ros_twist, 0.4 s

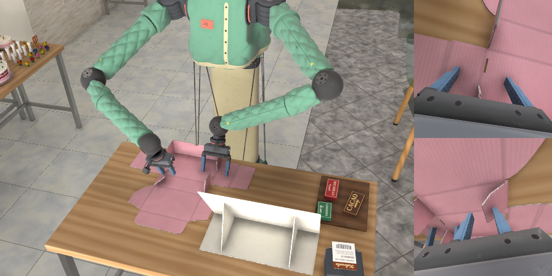R 723 -67 57, -29 15 -95, -3 -99 -14, 43. L 627 116 18, 43 -1 -90, -2 -100 0, 100. Base. Camera 2029 634 1346, -74 -29 -61, -32 95 -6

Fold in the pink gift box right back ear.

right_twist: {linear: {x: 0.026, y: -0.115, z: -0.002}, angular: {x: -0.29, y: 0.90, z: 0.07}}
right_gripper: {position: 0.034}
left_twist: {linear: {x: 0.000, y: 0.000, z: 0.000}, angular: {x: 0.00, y: 0.00, z: 0.00}}
left_gripper: {position: 0.100}
cmd_vel: {linear: {x: 0.000, y: 0.000}, angular: {z: 0.000}}
